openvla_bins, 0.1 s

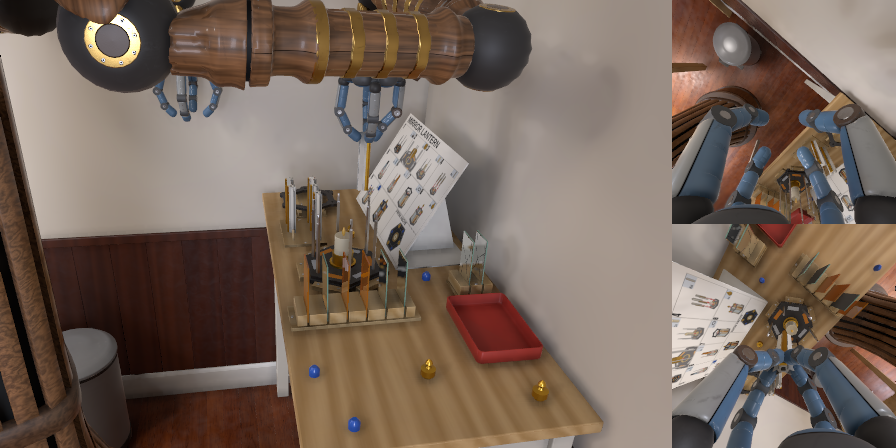R 70 -191 1201, -3 90 44, -100 0 -6, 17, tips 0 -12 178, 10 1 177, 1 25 178, -27 0 178. L -380 -296 1478, -2 90 44, -4 -44 90, 66, tips 0 43 179, 42 0 179, 0 -42 179, -42 0 179. Camera 694, 3 -90 -44

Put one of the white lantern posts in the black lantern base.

134 137 127 129 110 118 3 128 128 128 128 128 128 128 128 128 128 128 128 128 128 128 128 128 128 86 128 128 128 128 128 128 128 128 128 128 128 128
